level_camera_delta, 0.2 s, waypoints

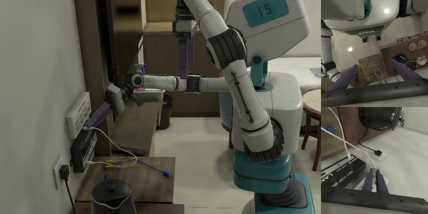R -286 626 1216, -61 41 -67, -3 -87 -50, 11. L 75 401 1176, 0 100 0, -23 0 -97, 128. Base. Camera 909, -2 42 91, 100 4 0

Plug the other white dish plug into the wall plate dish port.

R489502501500500500489 L500500500 B500500500
